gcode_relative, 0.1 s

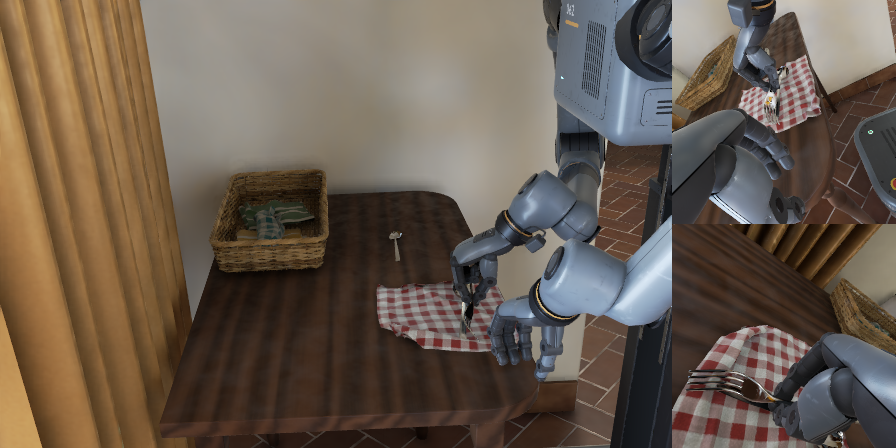R 296 38 47, 1 0 -100, 94 -35 1, 0, tips 15 42 122, 24 47 123, 6 45 64, -14 43 56. L 260 264 73, -1 -1 -100, -31 95 0, 29, tips 17 -24 123, 26 -70 125, 6 -70 124, -15 -70 121. Base. Camera 538 1063 648, -1 -92 -40, -100 3 -4

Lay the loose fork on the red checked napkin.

T1 G91 G1 X0.0 Y0.0 Z-1.0 A0.0 B0.0 C0.6 S0.0
T2 G91 G1 X0.0 Y0.0 Z0.0 A0.0 B0.0 C0.0 S28.9
